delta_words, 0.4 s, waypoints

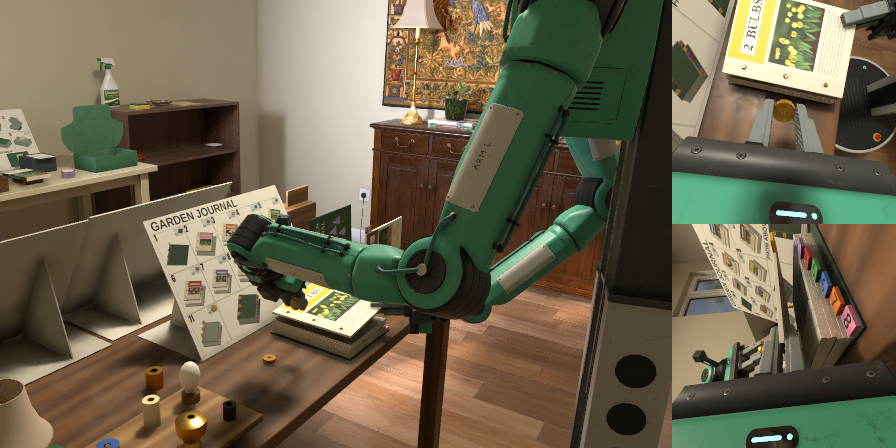R 103 545 1196, -99 6 9, 7 99 10, 5. L -67 487 1082, 31 78 55, 87 1 -50, 24. Base. Camera 612, 1 29 96, 100 -3 0

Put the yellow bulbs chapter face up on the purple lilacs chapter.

R down 10 tipaway 1 close 4 L right 0 tipaway 0 close 23 B500500501
